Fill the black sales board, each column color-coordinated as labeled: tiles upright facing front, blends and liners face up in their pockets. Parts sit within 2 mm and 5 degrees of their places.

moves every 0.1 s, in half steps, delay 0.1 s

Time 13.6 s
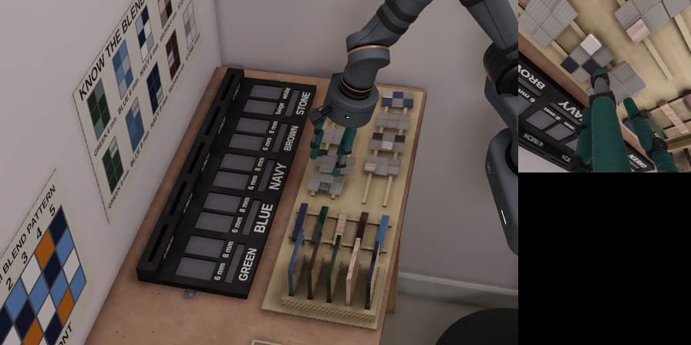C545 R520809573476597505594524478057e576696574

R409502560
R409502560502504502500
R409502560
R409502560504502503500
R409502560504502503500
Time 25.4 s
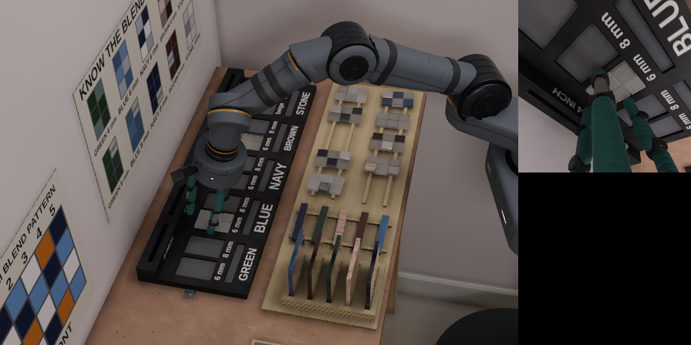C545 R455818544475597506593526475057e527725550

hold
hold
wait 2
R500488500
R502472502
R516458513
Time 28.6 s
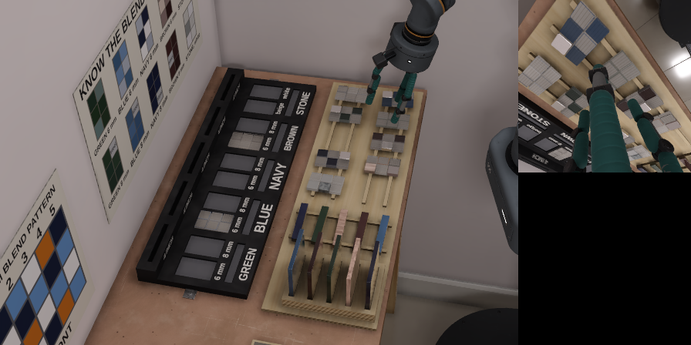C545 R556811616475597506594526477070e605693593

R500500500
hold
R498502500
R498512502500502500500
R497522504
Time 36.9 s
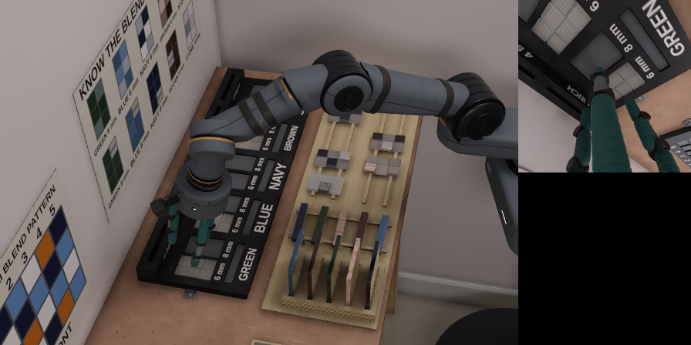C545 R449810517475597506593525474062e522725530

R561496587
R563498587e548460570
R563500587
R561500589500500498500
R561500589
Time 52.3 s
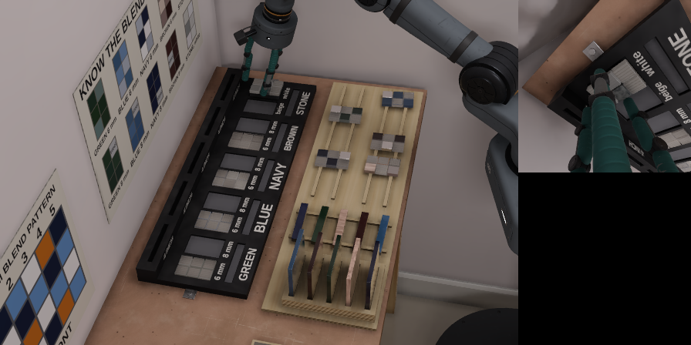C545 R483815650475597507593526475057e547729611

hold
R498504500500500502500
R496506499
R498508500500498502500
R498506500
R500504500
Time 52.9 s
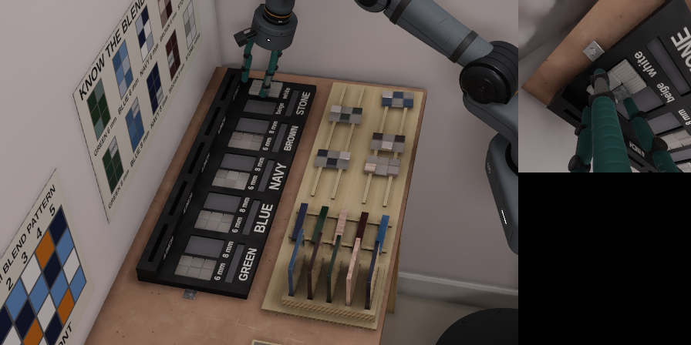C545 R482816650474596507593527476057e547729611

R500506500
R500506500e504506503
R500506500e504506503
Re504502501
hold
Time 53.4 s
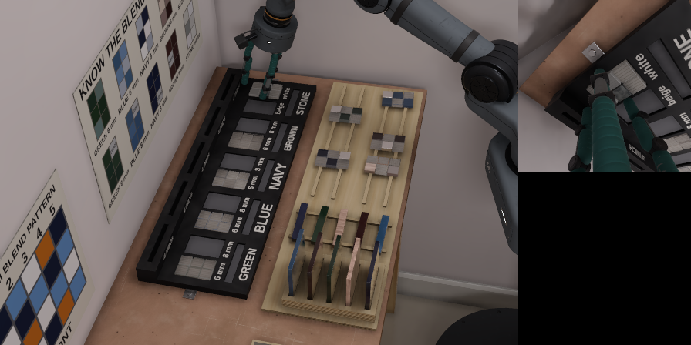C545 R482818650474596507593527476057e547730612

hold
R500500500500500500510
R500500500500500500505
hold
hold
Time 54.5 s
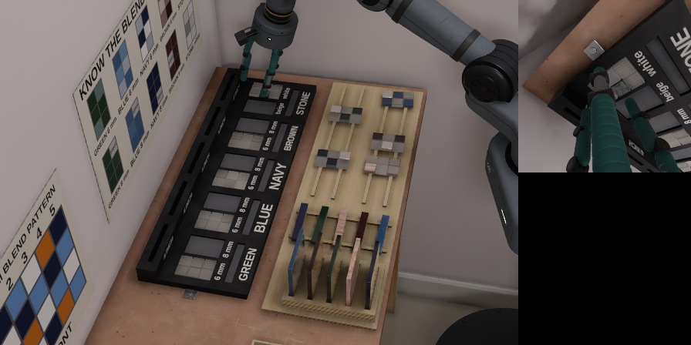C545 R483814650473596507593527476062e548729612

R553466470
R573484459
R584494455
R585496451498500498500
R585498451
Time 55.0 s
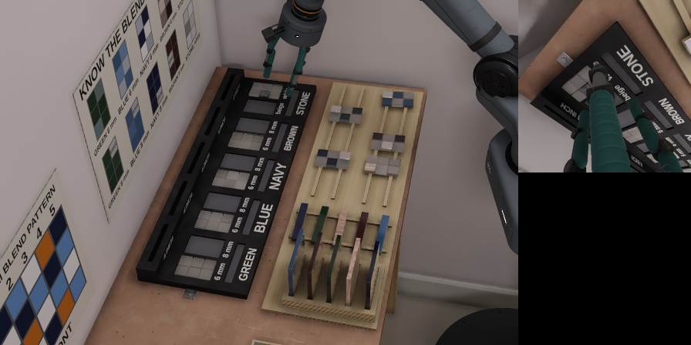C545 R500808640473596507593528476070e562711606

R585498451499498496500
R583498452e560466477
R578500454
R569506462496500497500
R553510470
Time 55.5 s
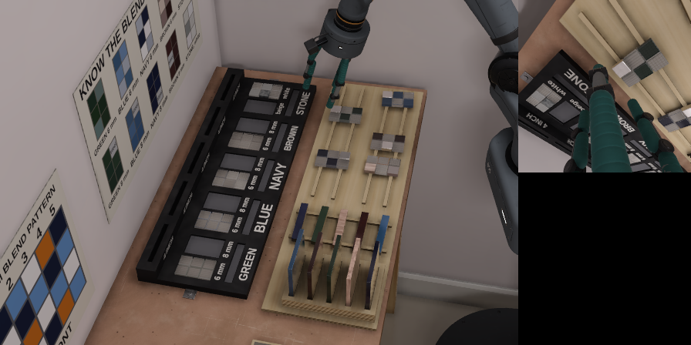C545 R522807627474596508593527477070e579699599

R531516481
R516518490
hold
R500504500
hold
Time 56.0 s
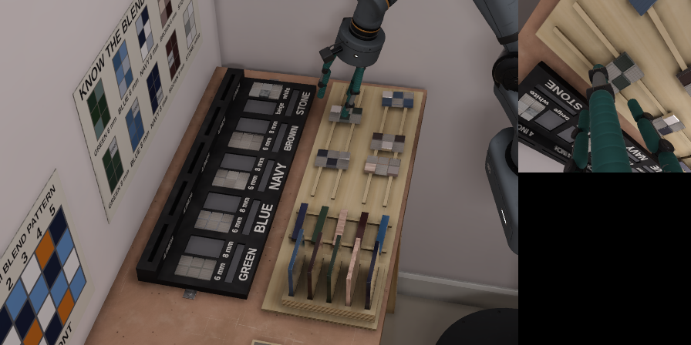C545 R528811624475597506594526476070e583698598

R500500500
R500502500
R502512500500498500500
R502522500
R502526500500498500500
R502526500
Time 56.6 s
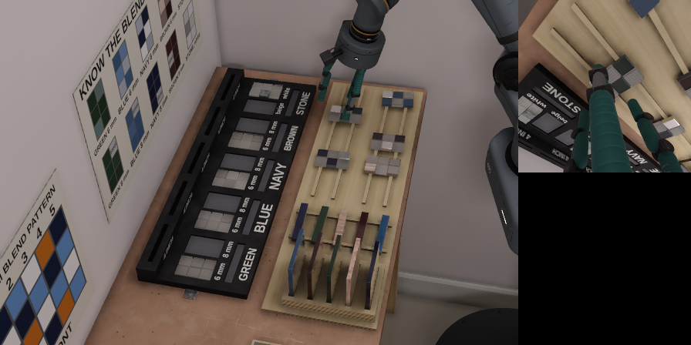C545 R529813624475597506594526477070e582699599

R502518498
R500510498
hold
hold
R500500500500500500484
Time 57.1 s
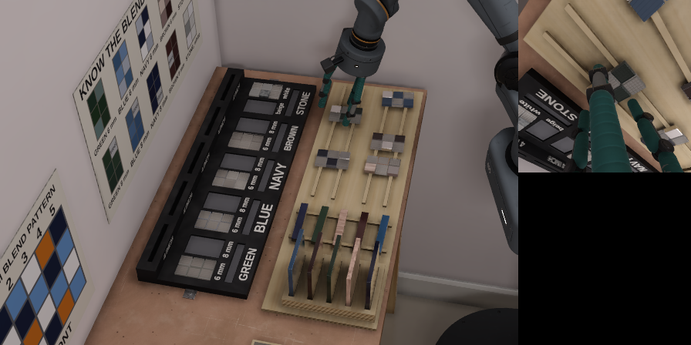C545 R529818624475597506594526478070e580701600

hold
hold
hold
hold
hold
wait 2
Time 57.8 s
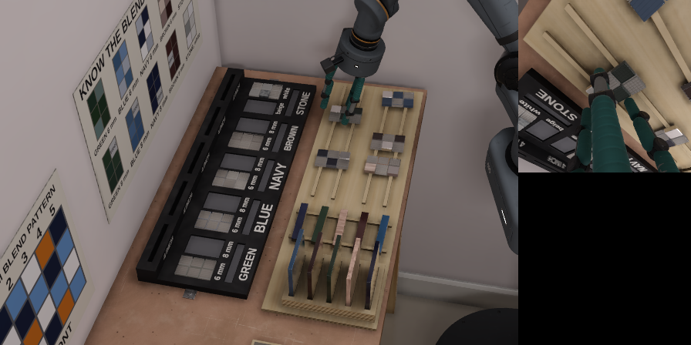C545 R529818624475597506594526478057e580701600

hold
hold
R500486500
R496472497500500500507
R484462483
R469460465
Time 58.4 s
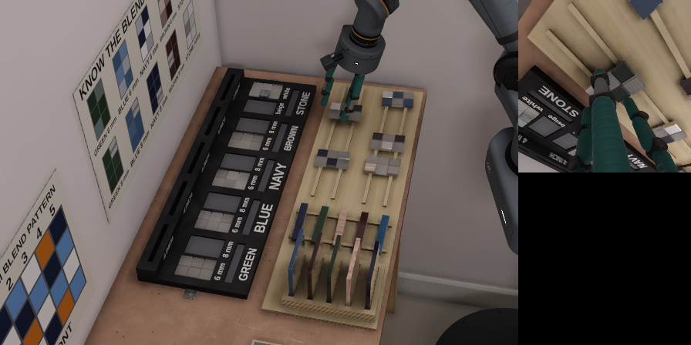C545 R529815623475597506594526478057e581699599

R449472441
R435490423
R428500416
R428502416
R430500416
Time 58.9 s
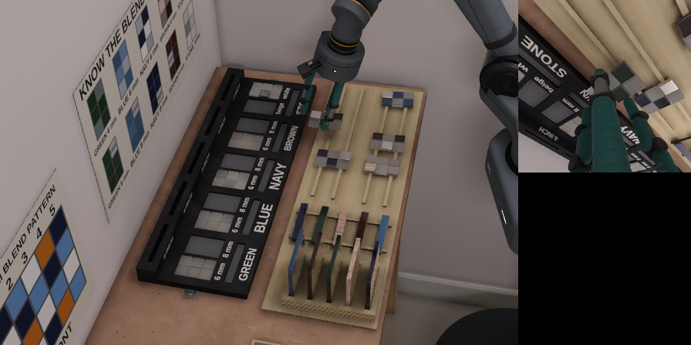C545 R514809606475597506594526478057e573697588

R428500416500502500500e451512454
R428500416
R428500416
R428500416
R428502416502500502500
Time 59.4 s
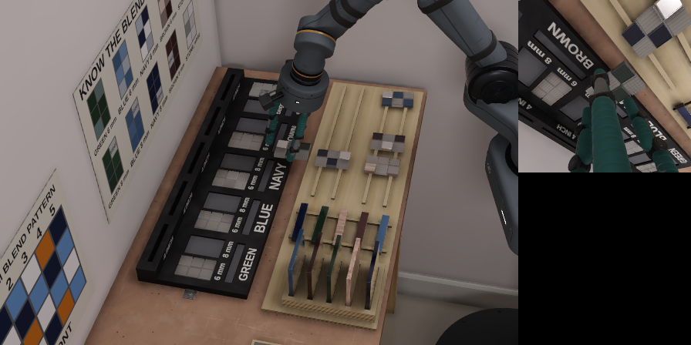C545 R495809583476597506594525477057e558700575

R428500416
R428500416
R428500416500502502500
R426500415
R428500418
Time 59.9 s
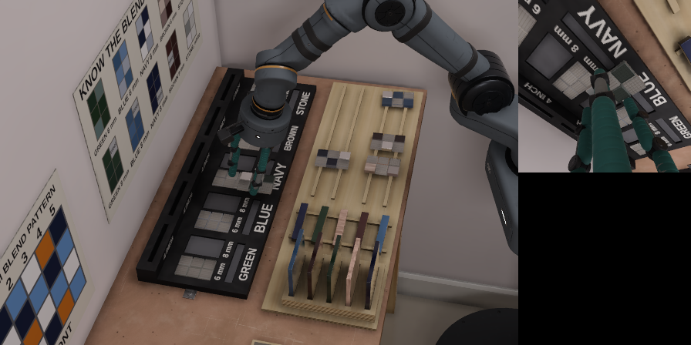C545 R477809562476597506594525476057e542706560

R428502416
R428502416
R432502420
R442508432
R456516448
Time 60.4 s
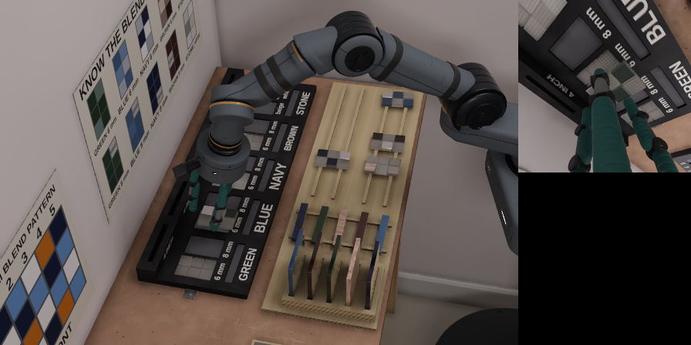C545 R456810536476597506594525476057e527717543

R474522472
R489522490
R496512499
hold
hold
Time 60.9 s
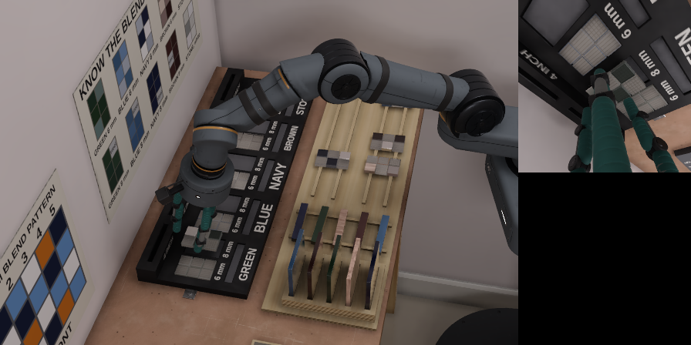C545 R449815529475597506594526476057e522725537

R502500498
R503502496498502500500
R505506495496502501500
R505508495496500501500
R505508497496500501500
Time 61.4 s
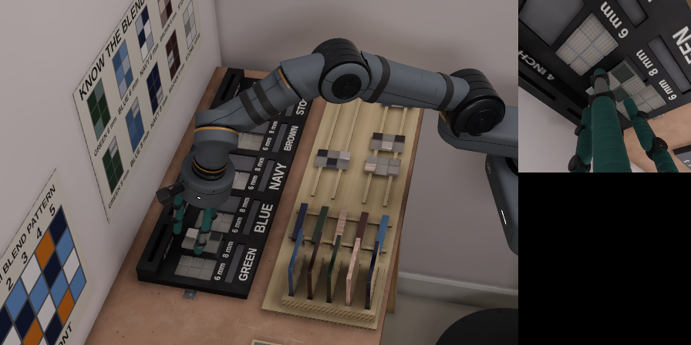C545 R450815528475597505593526475057e523724537

R502510498
hold
R500504500
R500504500
hold
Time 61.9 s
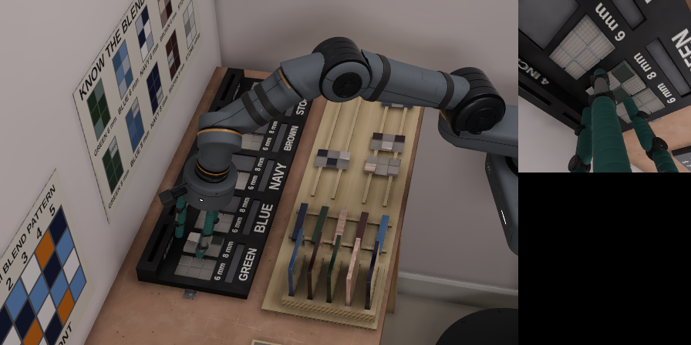C545 R450817528474597503593526474057e523724538

R500502500
hold
hold
R500500500500500500510
R500500500500500500505
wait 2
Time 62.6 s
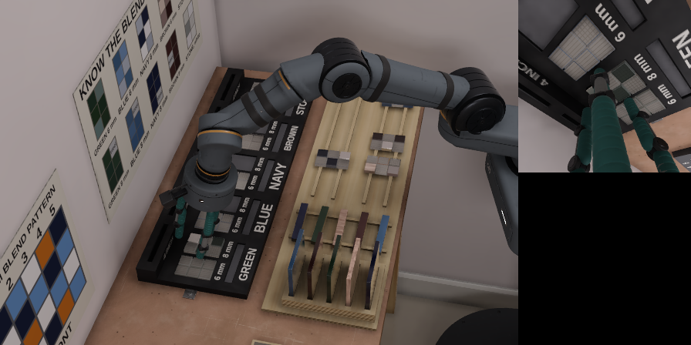C545 R450818528474597503593526474061e523725538

hold
hold
R500488500
R502474502
R513460510
R527454522500500500508
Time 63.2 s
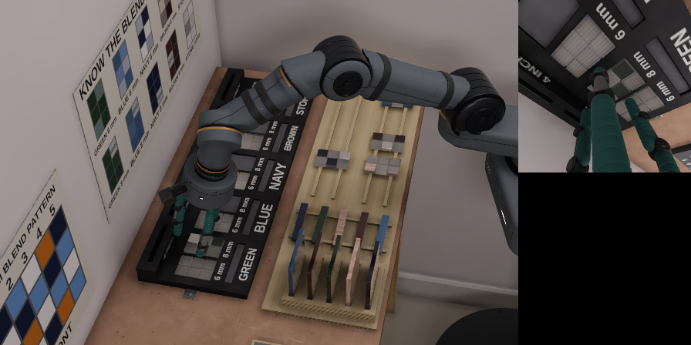C545 R451815528474597503593526474062e523723538

R552466543
R570484558
R577496565500498498500e558456556
R579498565
R579498565
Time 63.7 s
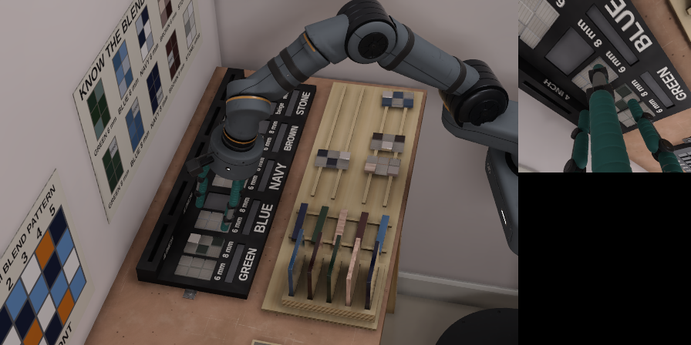C545 R465808540473596504593527475070e536710548

R579500565502500498500
R577500563
R579498563501500496500
R579498565501500496500
R579498565
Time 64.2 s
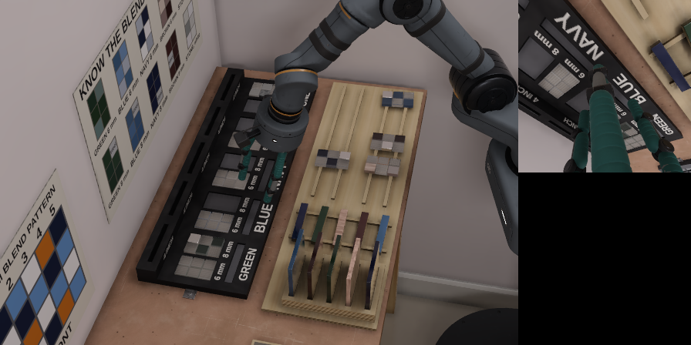C545 R486808558473596505593527476070e552700561

R577498565503498496500
R579500565
R577500563
R575500561
R564504553
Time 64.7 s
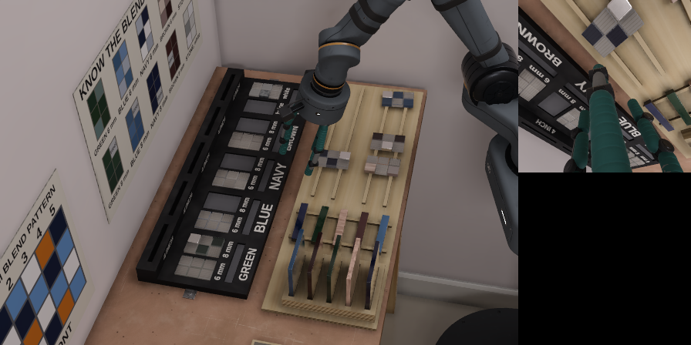C545 R506807574474596506594526477070e568694572

R548508540
R528514525
R513518510
R506512503
hold
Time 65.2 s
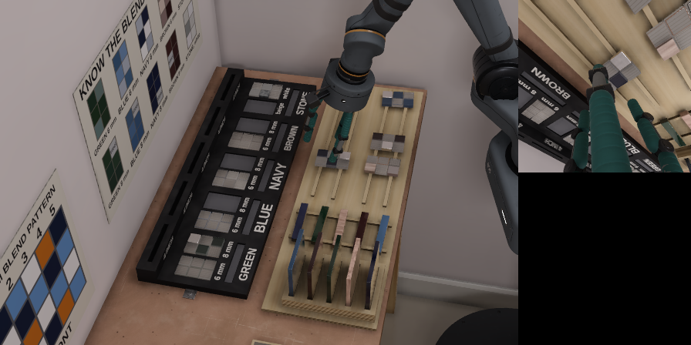C545 R519810585475597506594526477070e575693577

hold
R500500500
R500502500
R498514502500498500500
R497524504
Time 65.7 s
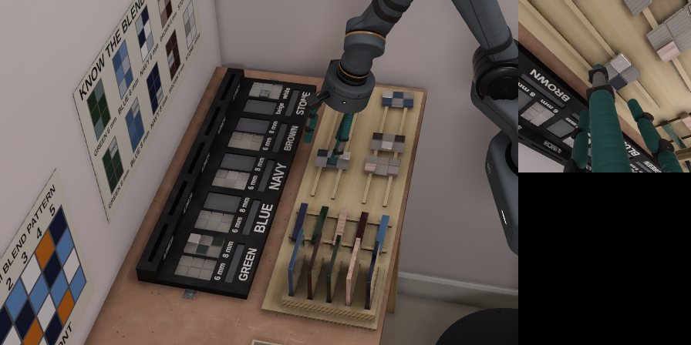C545 R519811585475597506594526477070e574693577

R497528506
R499526504500498500500
R502518500e491510505
R500508500e497508504
R500502500
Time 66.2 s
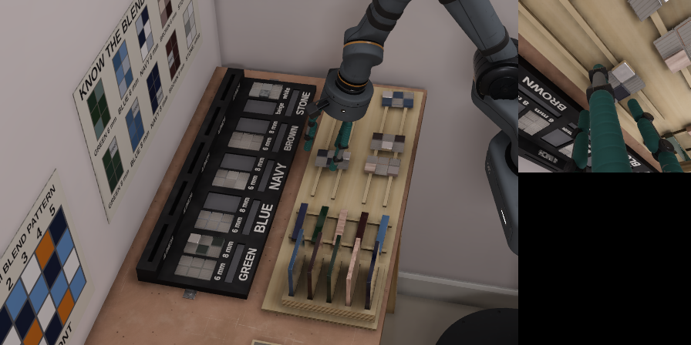C545 R519817586475597506594525478070e569696579

hold
hold
R500500500500500500484
hold
hold
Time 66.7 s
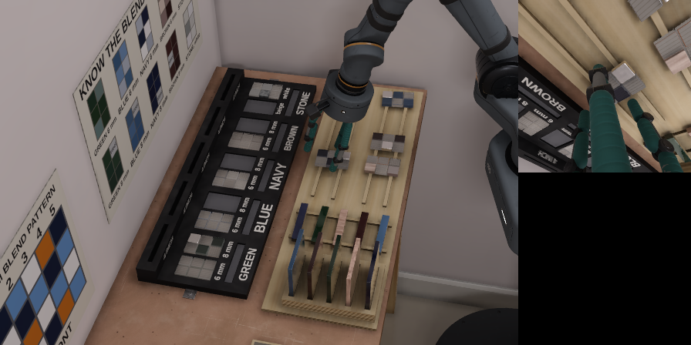C545 R519817586475597506594526478068e569696579

hold
hold
hold
hold
R500500500500500500507
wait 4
R500488500
R496476501
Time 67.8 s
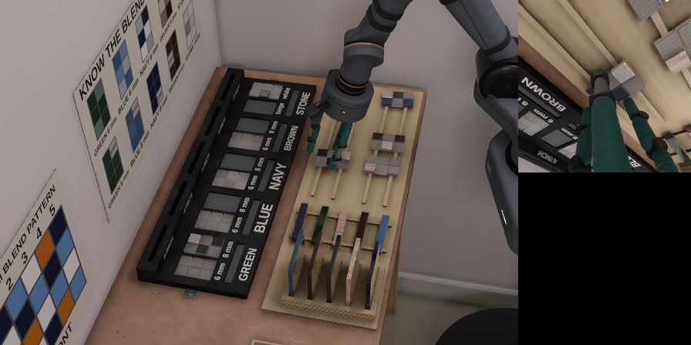C545 R519817586475597506594526478057e569696579

R482464501
R463460502
R437472504500502500500
R416490505
R404498505502502500500
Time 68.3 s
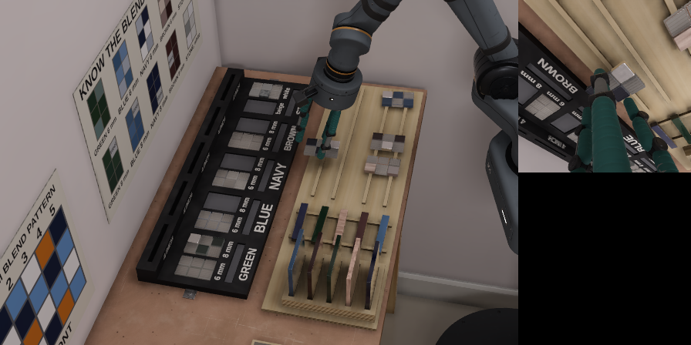C545 R511809587475597505594525478057e570695578

R404500507
R406500507502504502500
R406502507
R404502507502502502500
R408504506502502502500
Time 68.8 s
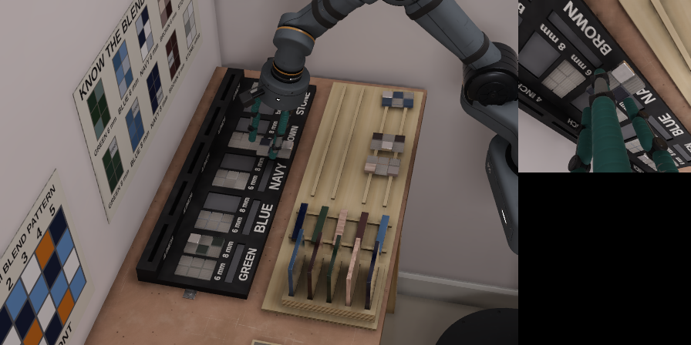C545 R485809588476597506594524476057e551704577

R424510506
R444518505
R469522503
R488520502
R496512501
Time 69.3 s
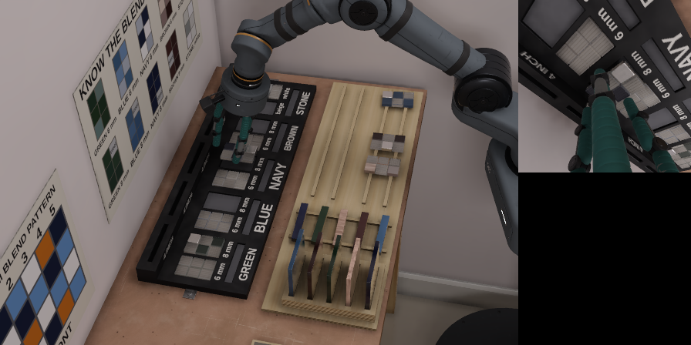C545 R467813589476597506594525475057e537715576

hold
hold
hold
R500500498
R501506496
R501510496
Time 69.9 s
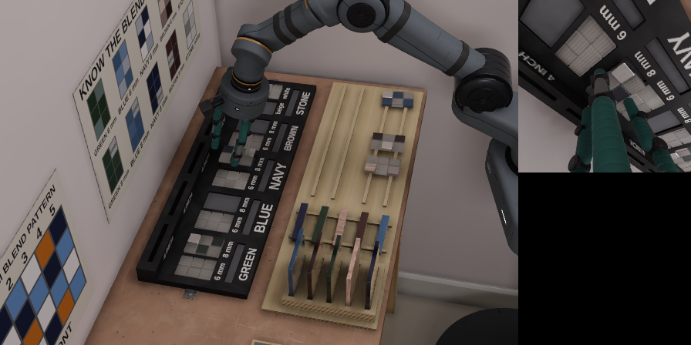C545 R466814589475597507593525475057e536716576

R501510496
R500508498
R500506500
R500504500
R500504500
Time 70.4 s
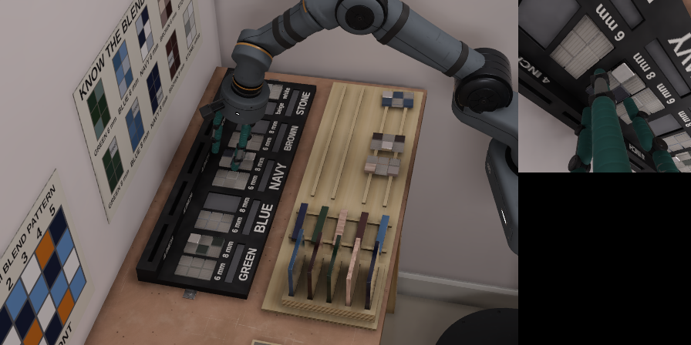C545 R466817589476597507593525475057e535717576

R500504500
hold
hold
R500500500500500500510
R500500500500500500505
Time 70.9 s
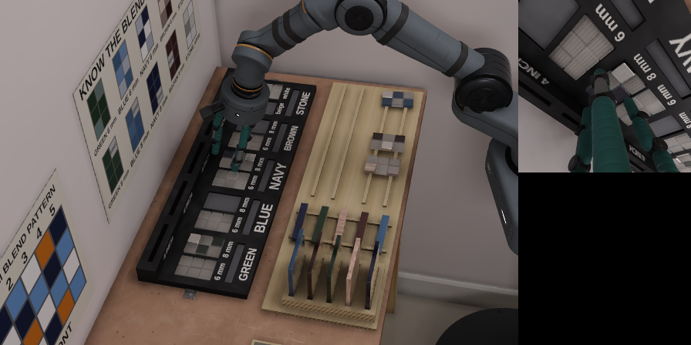C545 R466818589475597507593525475057e535717576

hold
hold
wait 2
R502488500
R504474499
R516458499
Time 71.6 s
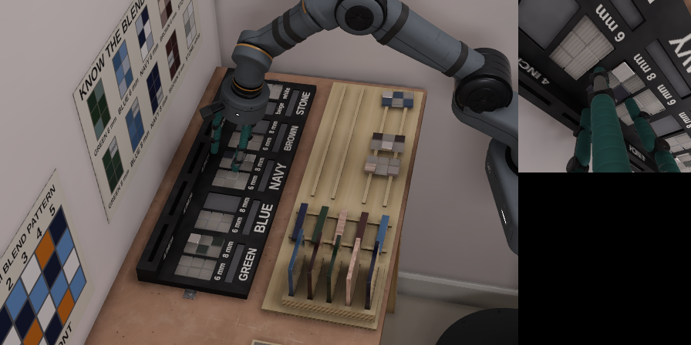C545 R467817589475597507593525475062e535717576

R535454495500500500508e542466503
R566468492
R591486490
R599496487498500500500
R602498486
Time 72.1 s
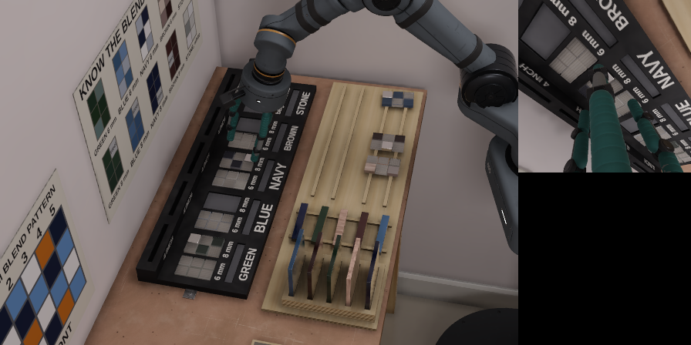C545 R480808587475596507593526475070e548706576

R602498486
R603500488
R603500488
R602500486
R600500485
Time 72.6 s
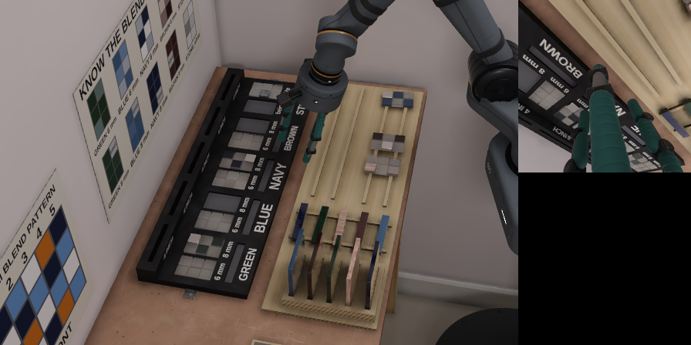C545 R508807584474596507593527475070e569695576

R599500487e573480501
R601500488e580486507
R599500489500500498500e580490507
R585504489e566496504
R564512490e544500503
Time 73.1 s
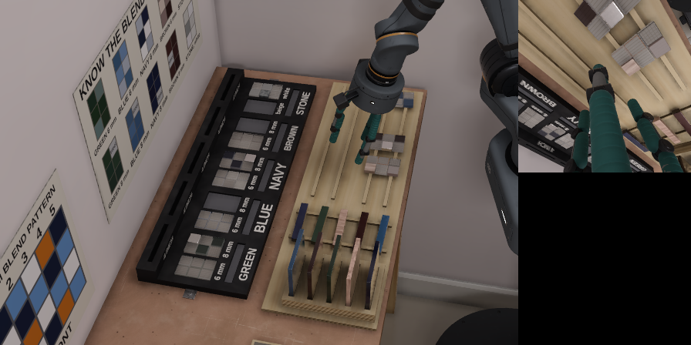C545 R535807580474596507593527475070e591689576

R538518492e518508503
R519520495
R507514497
hold
hold
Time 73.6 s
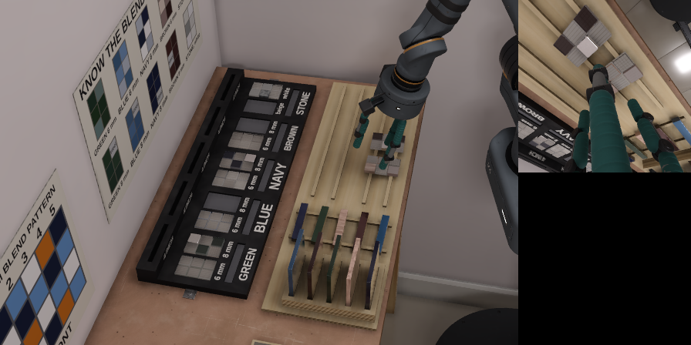C545 R545810579475596507593527475070e597690576

hold
R502512500
R500524500500502500500
R498528500
R500526500
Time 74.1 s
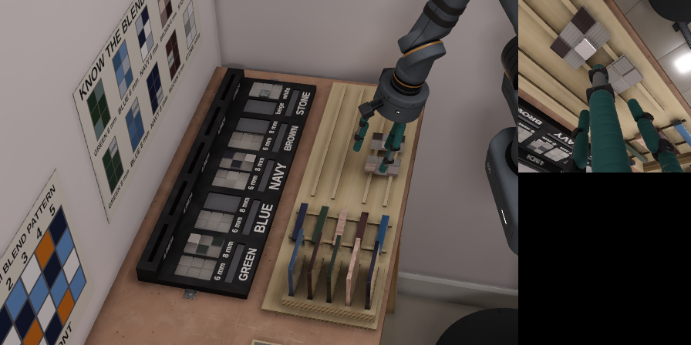C545 R545813579475597507593526474070e594692576

R502518500
R502510500
hold
hold
hold
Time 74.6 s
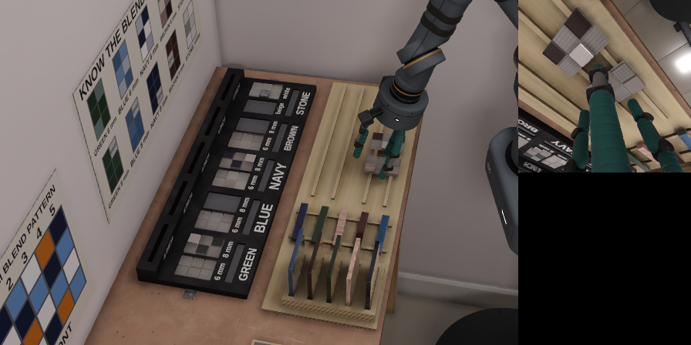C545 R545818579475597507593526474070e593695576

R500500500500500500484
hold
hold
hold
hold
hold
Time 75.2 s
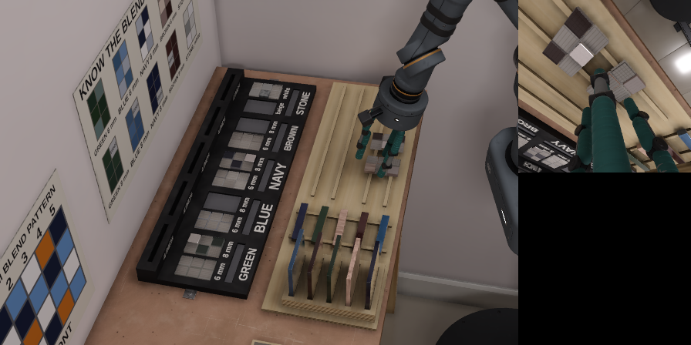C545 R545817579475597507593526474057e593695576

hold
hold
R500488500500500500507
R498474502e512482504
R486464514e511482510
R472460526e510488514
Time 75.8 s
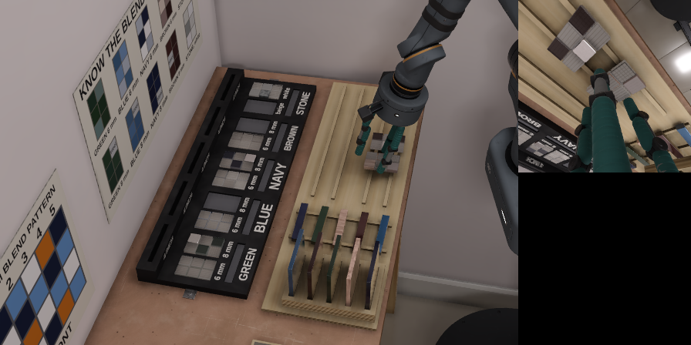C545 R545814579475596507593526474057e594693576

R449472542e487500518
R432488556500500500500e462512524
R425498565
R425500567
R426500567
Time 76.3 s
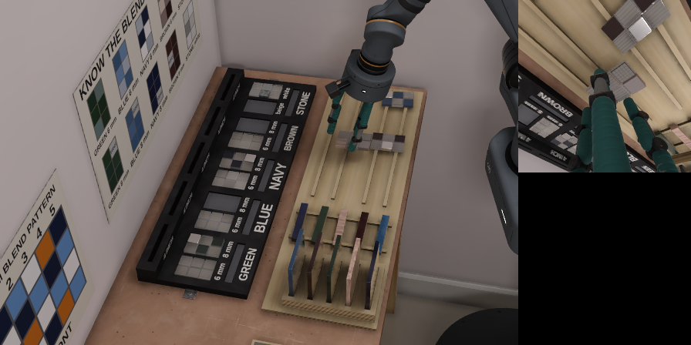C545 R529809593476597506593525474057e588694582

R427500565
R425502567
R423502567
R425500565
R425500565
